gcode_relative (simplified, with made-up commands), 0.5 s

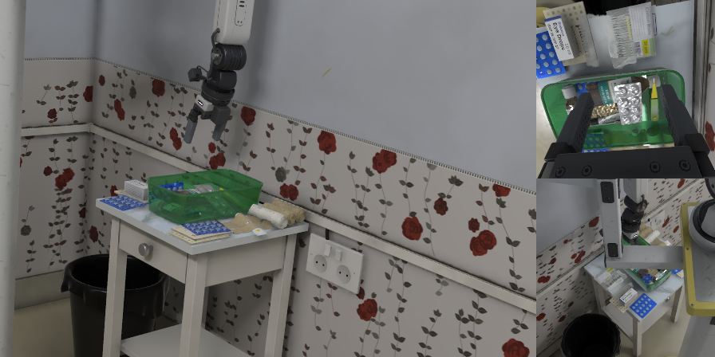R 354 227 632, -21 23 -95, 73 69 0, 67. Camera 489 -1632 1054, 1 97 -26, 99 2 11

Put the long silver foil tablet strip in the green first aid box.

G91 G1 X-11.7 Y17.6 Z37.2 A-2.3 B-2.0 C0.0 S66.6
